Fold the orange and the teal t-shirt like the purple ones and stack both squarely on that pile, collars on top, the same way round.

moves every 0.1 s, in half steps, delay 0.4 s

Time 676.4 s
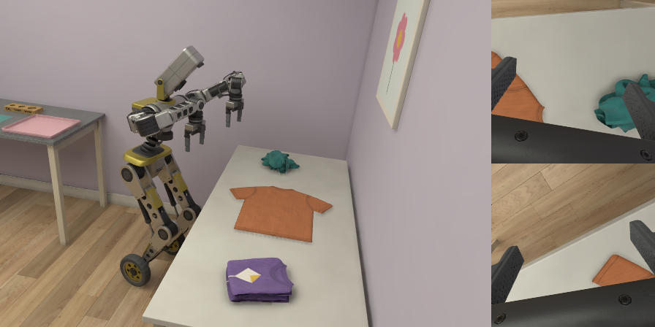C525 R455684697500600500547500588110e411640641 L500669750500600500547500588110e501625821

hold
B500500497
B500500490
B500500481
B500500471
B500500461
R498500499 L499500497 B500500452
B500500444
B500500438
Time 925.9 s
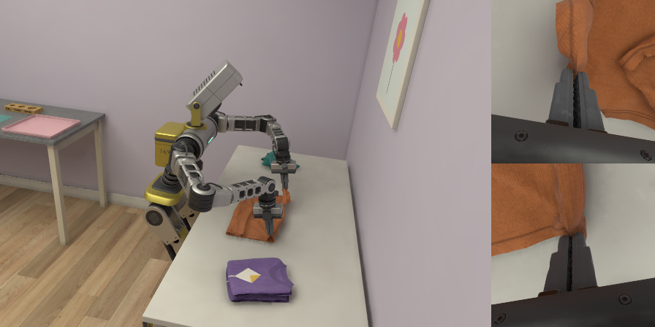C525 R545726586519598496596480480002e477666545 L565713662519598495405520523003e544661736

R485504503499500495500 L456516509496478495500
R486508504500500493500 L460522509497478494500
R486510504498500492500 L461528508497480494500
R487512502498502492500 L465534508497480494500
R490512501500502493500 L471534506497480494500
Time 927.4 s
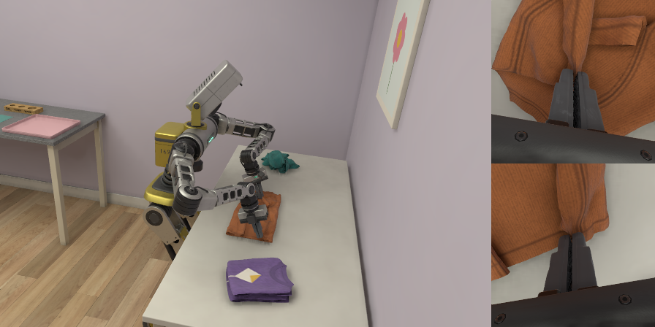C525 R536732588536593492591463481002e466668542 L540730668537593499410535474003e543673737

hold
R496498502 L500498500
R492494502 L497494501
R485490503 L495492501
R482490503 L494492503
R479492504 L492494502
R479494504 L492496502
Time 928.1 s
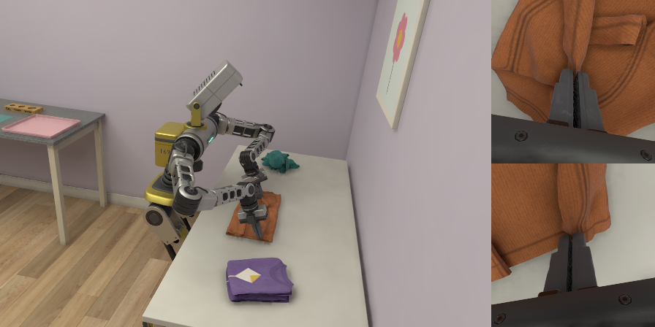C525 R535732588536593492591463481002e465668542 L539730668537593499410536473003e543673737

R479498504 L492498502
R479502504500500504500 L492500502
R478506506500500507500 L490502501
R478506506502498508500 L490504501
R482506503 L492506502
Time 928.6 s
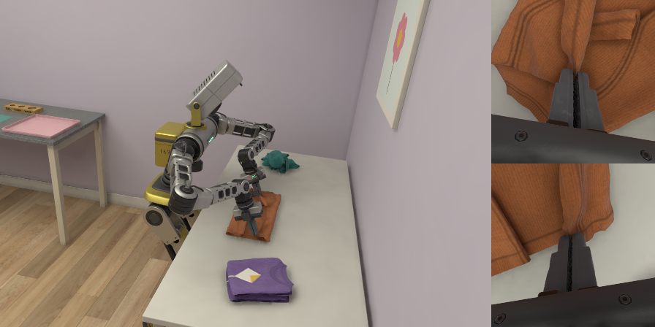C525 R530729589536593492591463481002e462667541 L537729669537593499410536473003e543673737

R487506502501500503500
R492504502501500503500 L497502501
L500502500
hold
hold
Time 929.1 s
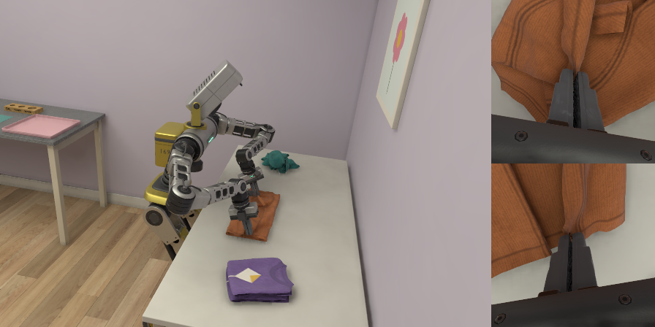C525 R525731590532595494593468481002e460667541 L535730670537593499410536473003e543673736

R496498500500500500524 L489498498500500500522
R490496501 L480498495
R489494503 L477498496
R492492502 L479496497
R495492501 L480496498
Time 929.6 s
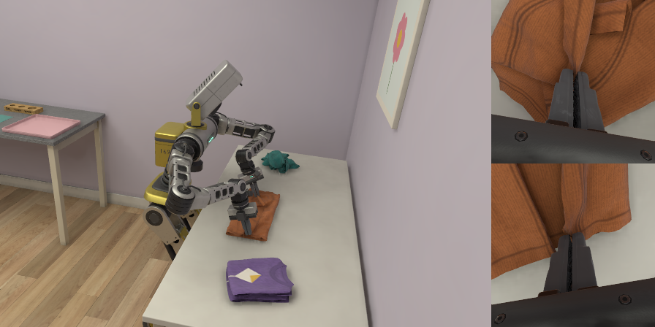C525 R524731590531595494593469481003e460667541 L535730670537593499410536473004e543674736

R495490501 L480494498e504494486
R495488501 L482490499e504488486
R496488500 L484486500e505478487
R498488499 L484484500e505476487
R498486499 L485482498e505476487
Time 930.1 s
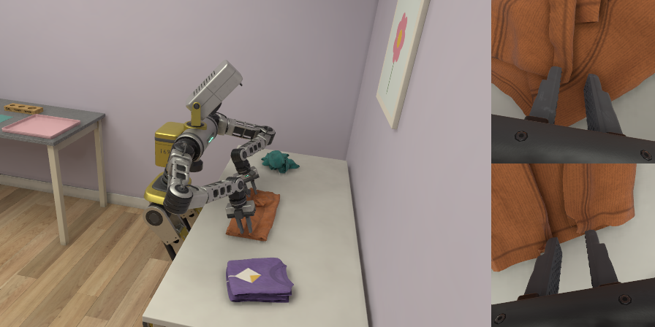C525 R521729591531595494593469481026e458666541 L529729669537593499410536473025e543675733

R499488502499496502500 L493484496499498502500
R498492503499492502500 L501488494498494503500
R500492504498488503500 L508488491498490503500
R498490503496484502500 L510486487498488503500
R498488503495480504500 L513482482495486504500e502478489
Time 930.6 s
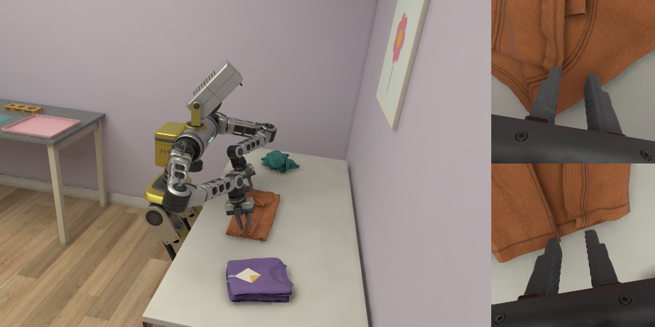C525 R520726591531595494593469481026e457665540 L525725668537593499410536473025e545669729

R497486505494476506500 L514478480494482506500e503464488
R498486508496472507500 L516476477495480509500e504472493
R499484509495470509500 L518474473494478510500
R499484509493468508500 L520474470493476508500
R498486511493466508500 L520478470493476508500
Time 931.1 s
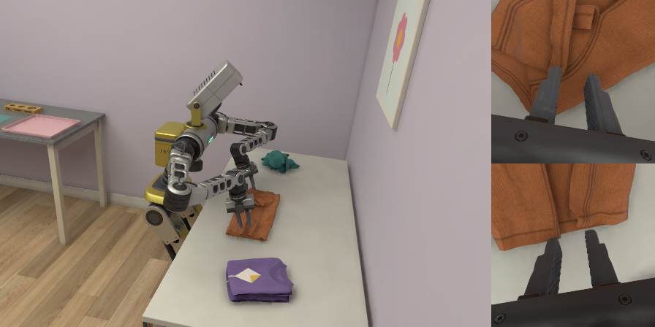C525 R520723592528596495596472497026e457664540 L527720665534594500413531463025e545667728

R498488511495468509500e516490500 L520482470492476509500
R498490511493468508500 L520484470492476509500
R498490511493466508500 L519488467493476508500
R498492511495466509500 L519492467493476508500
R501494510493468508500 L521496468493476508500
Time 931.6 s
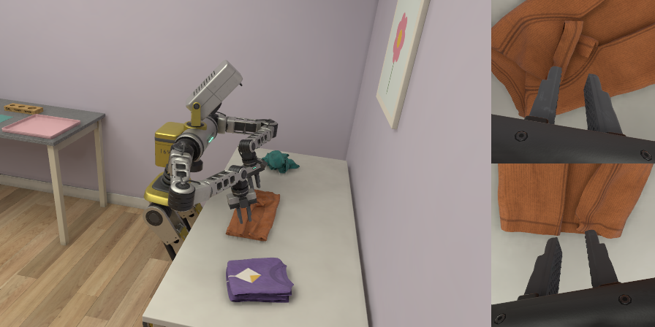C525 R520719595522597497594479527026e461664541 L532714657526597501421521443025e545662724

R500496512493468508500 L521498468496476507500
R502498513496466507500 L522500466496476507500
R502500513497466505500 L520502465497474505500
R501502514497466505500 L520504465497474505500
R503502515499466506500 L520504465497476505500
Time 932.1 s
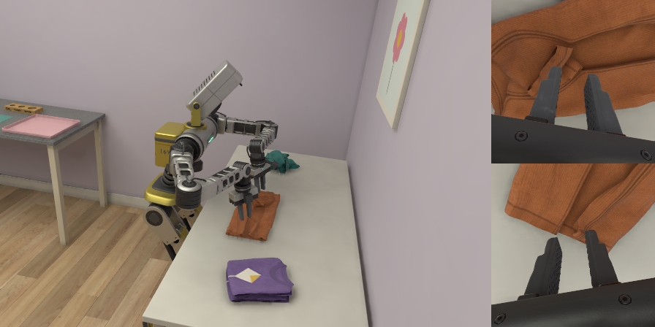C525 R519717598516599497582489556026e466662542 L537712648518598500435512425025e545663719

R503502515499466506500 L522504466497474505500
R503504515500466504500 L521506464497474505500
R504504516500466504500 L522508462497474505500
R505506519497466505500e527494509 L522510462498474503500
R505506519497466505500 L522512462498476503500
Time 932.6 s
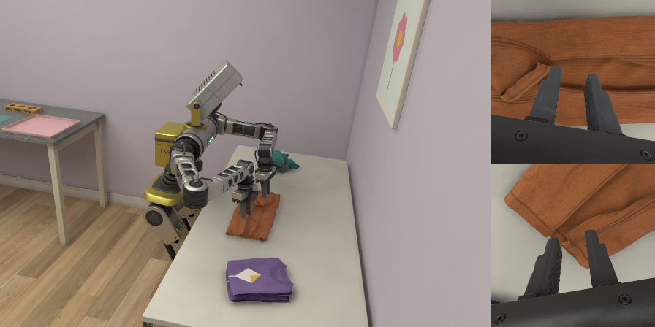C525 R520717601510599499560494580026e472662543 L543712639512599501454506411025e544664711

R505508519500466504500 L520514461497476505500
R503510518500466504500 L520518461497474505500
R505510519499468506500 L519518463497474505500
R506510517500472504500 L520518465498478503500
R504510516498474503500 L518516469498482503500
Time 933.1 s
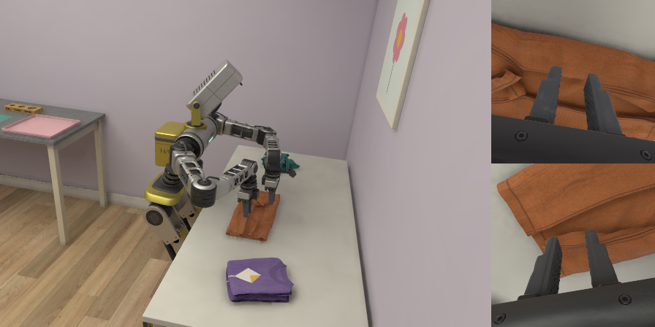C525 R521718606506600500532498595026e478662546 L549715628506600501477503403025e542665701

R504508514498478503500 L513516473498484503500
R503506511499482502500 L511514476498486503500
R502506508501486503500 L510510483499490502500
R501506505501490503500 L505508487500492500500
R502502504500494500500
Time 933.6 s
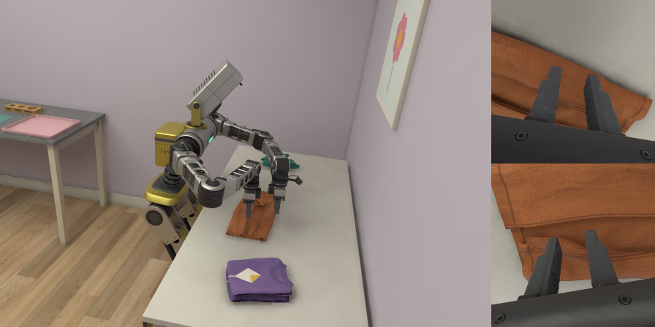C525 R522721611501600500504500600026e485663549 L553720619501600501498501400025e537667690

hold
hold
R500500500
hold
B500500498
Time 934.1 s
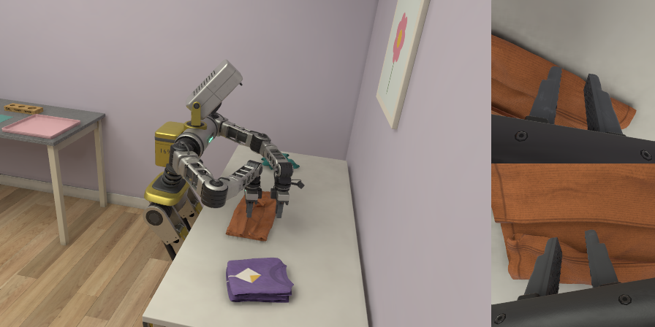C525 R523722613500600500494500600026e488664550 L555722615500600500506500400025e534668684

B500500495
B500500491
B500500488
B500500485
B500500484
B500500485
B500500486
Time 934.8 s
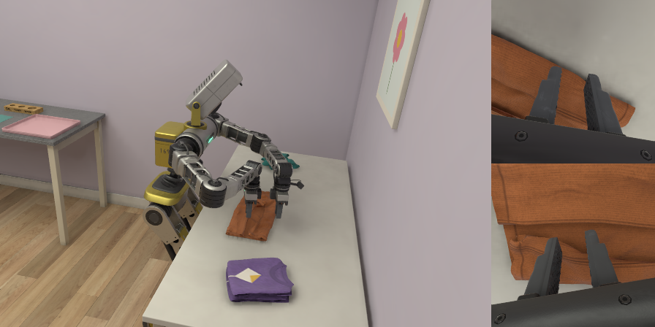C525 R522722612500600500495500600026e486664550 L554722614500600500504500400025e534668683

B500500488
B500500491
B500500495
hold
hold
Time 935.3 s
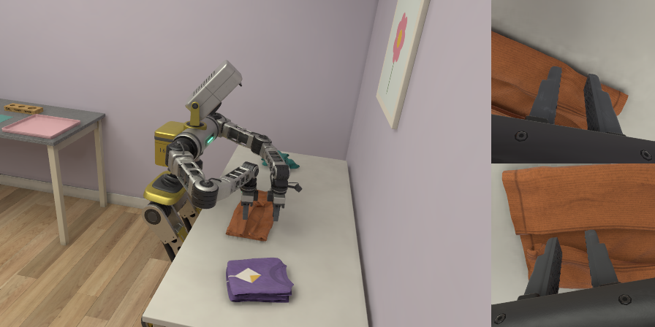C525 R519722608500600500501500600026e479664548 L551722608500600500499500400025e534668678

hold
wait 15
B498500493
B492500477
R498500499 B486500459
L497498498 B482501448
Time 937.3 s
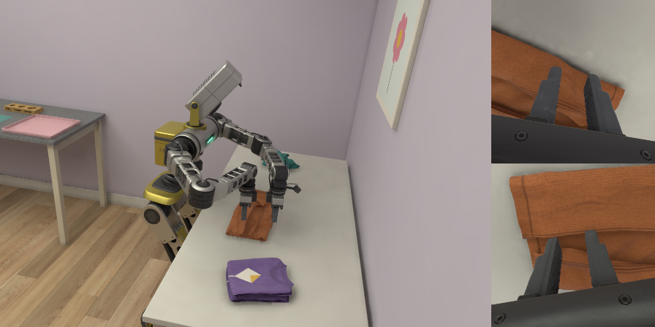C525 R518722606500600500503500600026e477664547 L550722606500600500497500400025e534668677

R498500499 L497500498 B481501446
B484501454
L500500500 B490500470
B496500488
R503500502 L506500501
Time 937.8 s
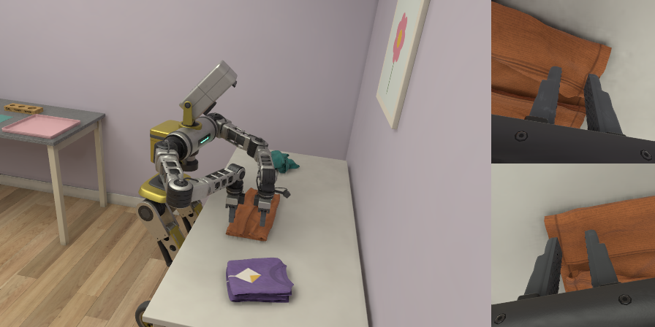C525 R503722600500600500516500599026e458664546 L534722595500600500484500401025e529668669

R502500501 L503500502
hold
hold
hold
R523504500500498500503 L526504503500498500503
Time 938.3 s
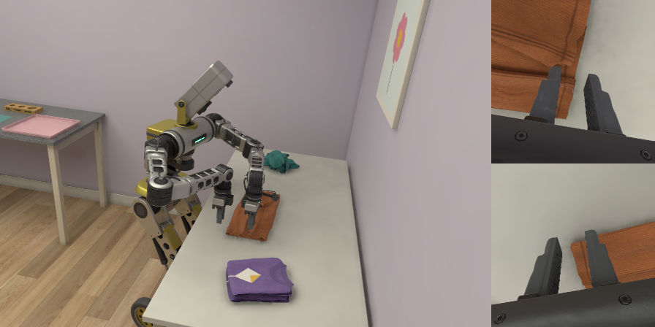C525 R494722597500600500523500597026e442664548 L525722591500600500477500403025e524668663

R547508499 L549508507500496500500
R551514499500496500500 L554514506500496500500
R540520498500496500500 L543522502500496500500
R527532497 L528534500
R517540498 L517540498
R507528500 L507526500
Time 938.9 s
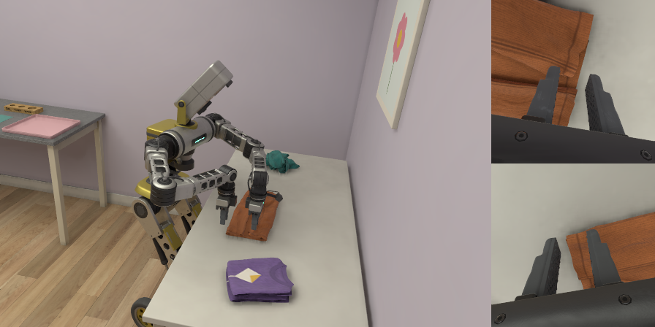C525 R499723597500600500522500598029e446665549 L530723591500600500478500402028e525668663

L500510500
hold
hold
R500508500 L503508499
R501516503500498500500 L503516499
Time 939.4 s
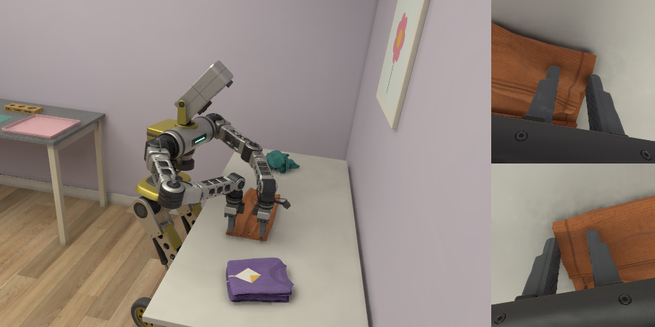C525 R506731596500600500520500598029e451668551 L537730591500600500480500402028e523671662

R501520503 L502520501
R501518503 L502518501500500500497
R499512502500500500497 L502512501
R500504500501500498509
hold
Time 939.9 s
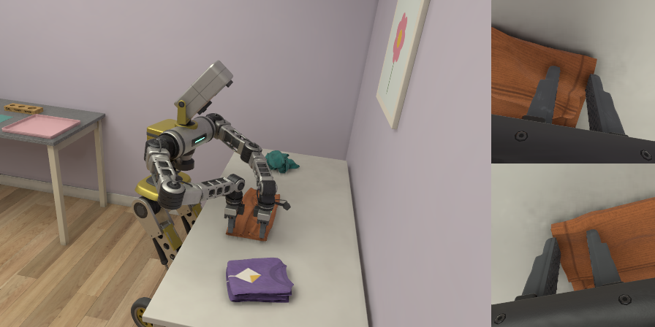C525 R506732597500600500520500598029e451669551 L538732591500600500480500402028e522672662

R500502500500500500500
R500502500
L500500500500500500503
hold
hold
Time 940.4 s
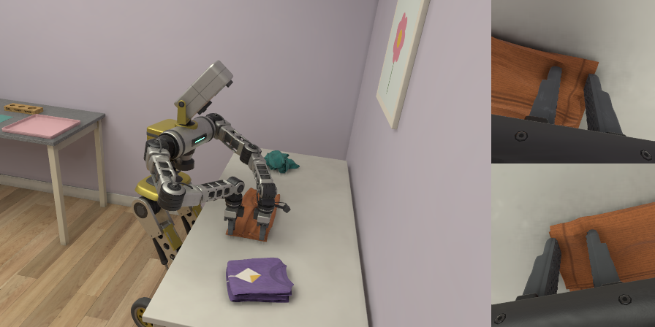C525 R506735597501600500519500598028e451670551 L538735591500600500480500402025e522673661

L500500500500500500497
hold
R500502500 L500502500
R500504500 L500504500500500500509
L500504500
R500504500 L500504500
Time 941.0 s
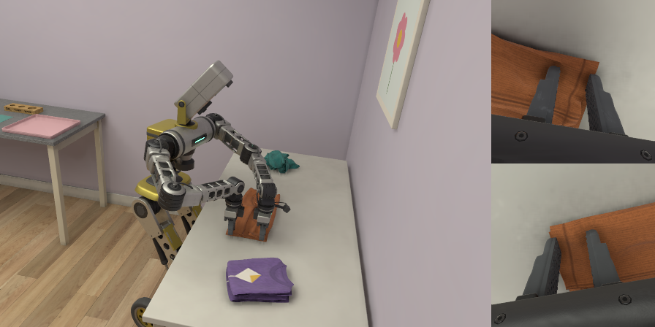C525 R506735597500600500519500598028e451670551 L538735591500600500480500402028e522673662

hold
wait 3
R500504500500500500490 L500504500500500500490
R500504500500500500490 L500504500500500500490
R500506500500500500491 L500504500500500500491
R500506500500500500491 L500506500500500500491
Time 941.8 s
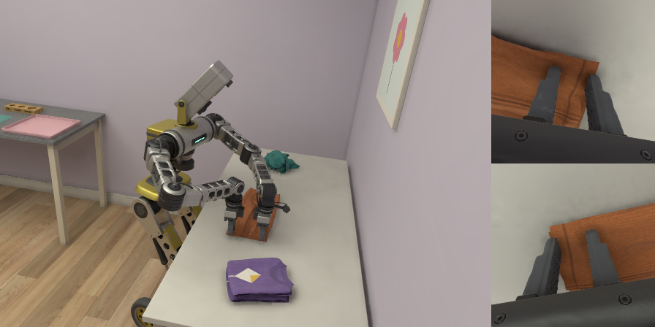C525 R506735597500600500519500598028e451671551 L538735592500600500480500402027e522673661

R500504500502500501492 L500506500500500500491
R500506500502500501495 L500506500500500500495
hold
hold
hold
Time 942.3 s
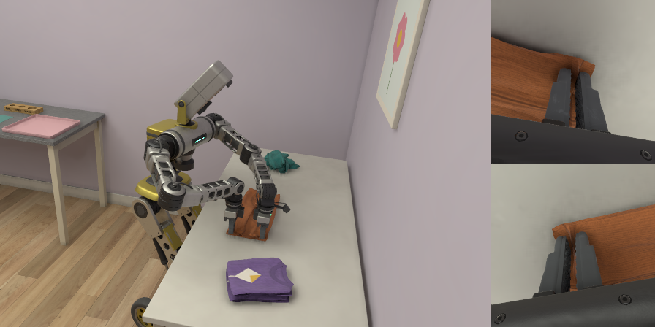C525 R506735597501600500519500598008e451671551 L538735592500600500480500402007e522673662

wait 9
R500496500499500502500 L502496501499500502500
R500484504 L501484505
R503468511 L503468511497500501500
R504454516498500499500 L504454516496500500500
R505450519497500501500 L505450519495500501500
R505454524497500501500 L506452522496500502500
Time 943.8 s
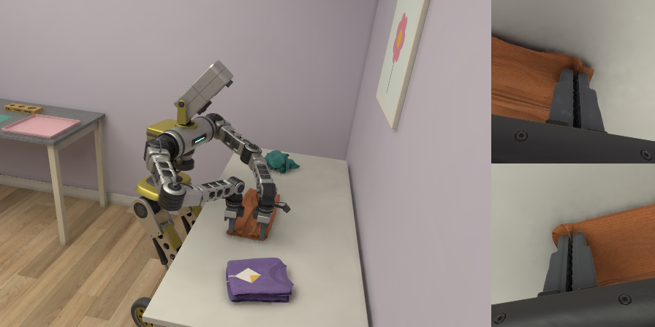C525 R506734597500600500520500598002e451671551 L538735592500600499480499402003e522673662

R507456527497500501500 L506456526496500502500
R508456530 L506456529
R508458530 L507458532497500501500
R507462532497500501500 L509462533496500500500
R509464537 L510464536495500501500
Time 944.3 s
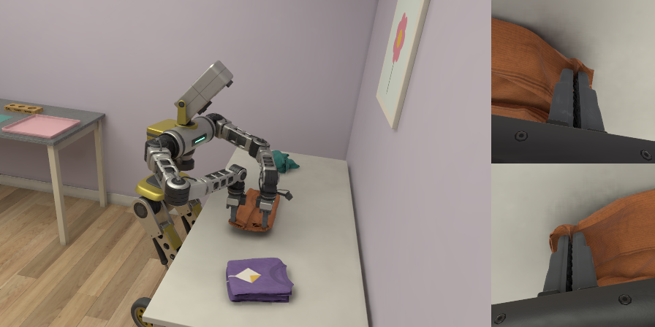C525 R507723603500600498520502598002e455666553 L539723597499600496480496402003e532669670

R510466538 L509466537496500502500
R508476530 L508474530
R505484519 L505484519
R502492508 L501494510500500500500
R501498503 L501498503
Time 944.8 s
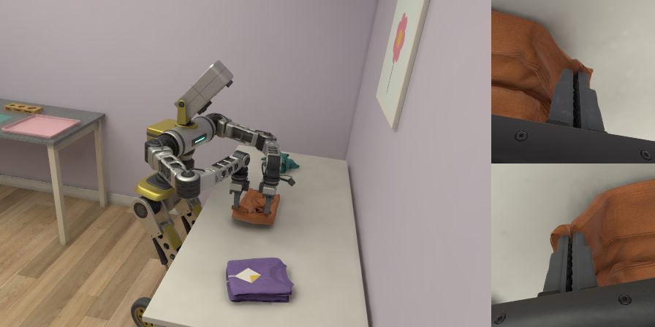C525 R509712612499600496520504598002e464661557 L542712606498600491480491402003e540665681

hold
hold
hold
R500496507497500501500 L501496505
R502492513 L502492513497500501500
